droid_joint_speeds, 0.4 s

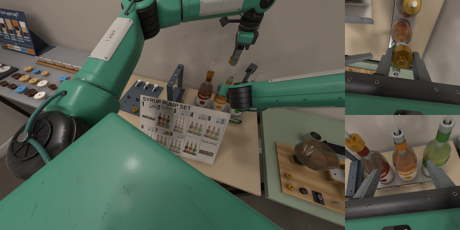R joints 115 7 -124 111 -139 58 -66, 617 70 290, 77 23 -60, 28 -96 -1, 90. L joints 104 22 -95 71 102 -94 157, 699 117 383, 0 -1 -100, 95 30 0, 36. Torso joints 631. Base. Head 35 54. Camera 116 43 691, 47 33 -82, 57 -82 0

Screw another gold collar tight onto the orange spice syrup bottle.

[0.00, 0.00, 0.00, 0.00, 0.00, 0.00, 0.00, 0.18, 0.00, -0.10, -0.05, -0.09, 0.02, 0.05, 0.00, 1.00, 0.001, 0.000, 0.000, 0.000, 0.00, 0.00]
